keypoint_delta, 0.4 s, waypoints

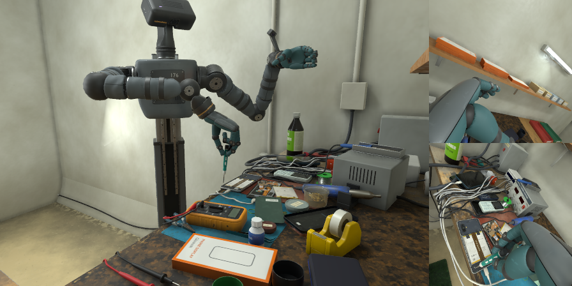R 33 215 844, 2 100 6, 100 -2 9, 2, tips 14 37 124, 24 55 126, 6 53 125, -10 41 59, -21 41 54. L 250 -69 923, -39 24 -89, -87 23 44, 96, tips 15 12 123, 21 -106 124, 4 -106 125, -13 -107 122, -28 -104 102. Camera 342, 0 22 98, 100 1 0

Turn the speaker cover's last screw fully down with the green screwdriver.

R504500504503500493490500507t500506498i499495498m500498499r499500500l500500500 L500500500500500501500500501
